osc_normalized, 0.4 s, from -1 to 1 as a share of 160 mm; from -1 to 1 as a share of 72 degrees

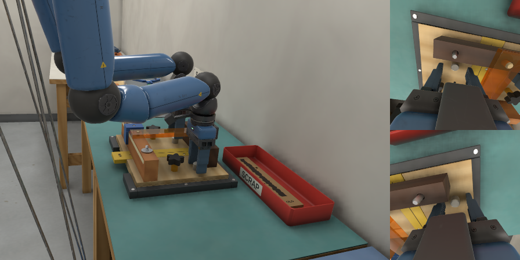R 430 -140 919, 0 0 -100, -21 -98 0, 52. L 471 57 943, 0 0 -100, -22 -98 0, 56. Base. Camera -86 -838 1326, 55 77 -33, 83 -55 10

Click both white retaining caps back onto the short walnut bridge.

[0.000, 0.000, 0.000, 0.000, 0.000, 0.000, -0.11, 0.000, 0.000, -0.101, 0.000, 0.000, 0.000, -0.20, 0.000, 0.000, 0.000]
